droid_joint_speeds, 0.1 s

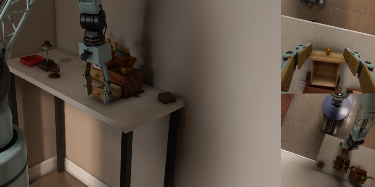R joints -24 44 116 -7 16 26, 691 276 45, 9 0 -100, -7 100 0, 97. Torso joints 222. Camera -375 -959 778, 67 62 -41, 69 -72 5

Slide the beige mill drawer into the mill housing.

[0.00, 0.02, -0.04, 0.02, 0.02, -0.02, 0.52, 0.000]
